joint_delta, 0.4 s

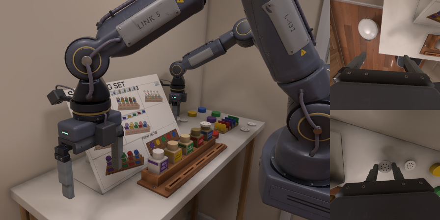R joints -1 61 4 64 -28 59 1, 614 -171 50, 0 0 -100, 29 -96 0, 40. L joints 8 28 -42 87 4 57 -46, 398 515 158, 0 0 -100, 0 -100 0, 110. Torso joints 578. Base. Camera 59 808 427, 51 -81 -29, -84 -54 3

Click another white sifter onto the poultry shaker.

R422407511663490470617491 L500501500500501499500500 B500500500
